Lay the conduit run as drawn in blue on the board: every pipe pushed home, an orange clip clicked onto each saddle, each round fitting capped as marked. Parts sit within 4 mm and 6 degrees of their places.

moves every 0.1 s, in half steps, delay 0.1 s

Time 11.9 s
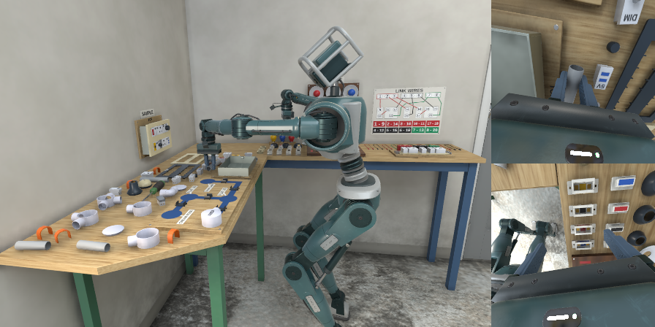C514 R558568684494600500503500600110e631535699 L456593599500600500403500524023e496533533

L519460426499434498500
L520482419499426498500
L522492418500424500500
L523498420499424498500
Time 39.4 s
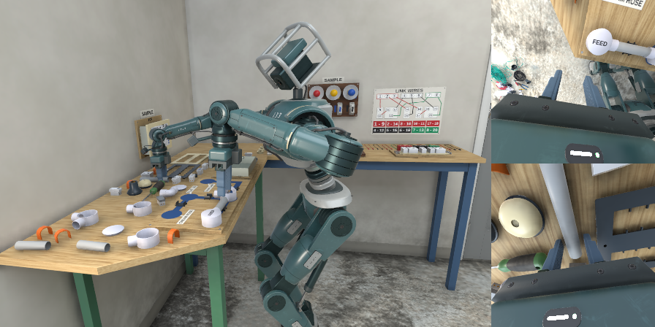C514 R402602571500600500512500599039e466536609 L485568441494600501525501597042e552535406

hold
hold
hold
hold
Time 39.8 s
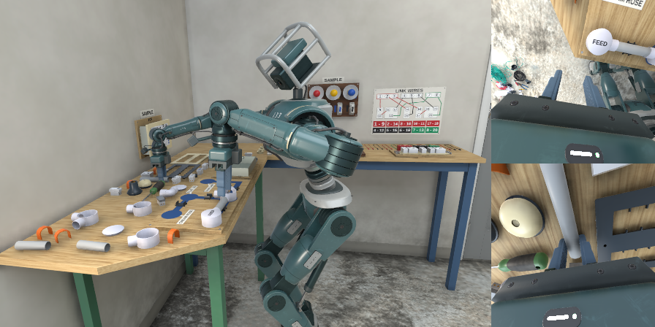C514 R402602571500600500512500599023e466536609 L485568441494600501525501597042e552535406

hold
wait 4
R500482500
R502460499
R518432496500492500500
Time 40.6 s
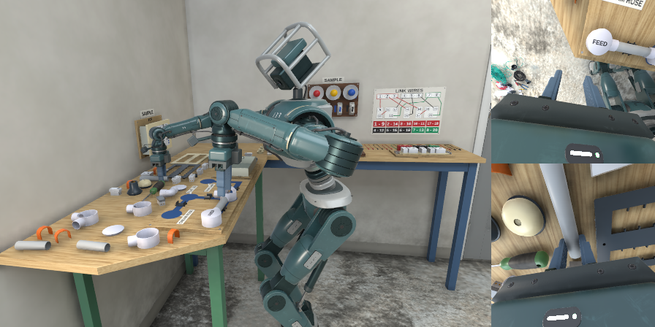C514 R402598571499600500512501599023e466534610 L485568441494600501525501597042e552535406

R538418491500482500500e510444535
R565434484500468500500
R593462477502456499500
R607482472502448499500
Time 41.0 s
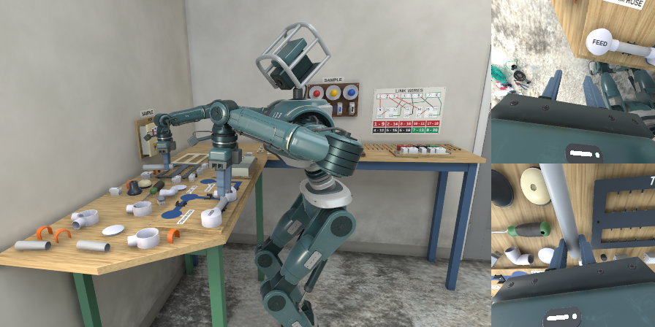C514 R415585568499600500490500599023e470524620 L485568441494600501525500597042e552535406

R608492471499446498500
R608500471499446498500
R608502470499446498500
R609502469501446497500e510486515
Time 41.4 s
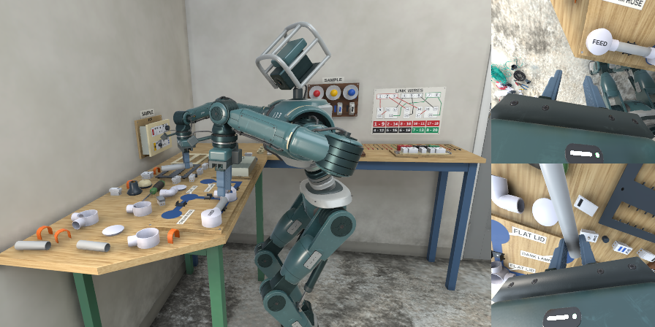C514 R439584562499600500452500588023e473522629 L485568441494600501525500597042e552535406

R609502469501446497500
R608500471500446500500
R608500470499446498500
R608502470499446498500
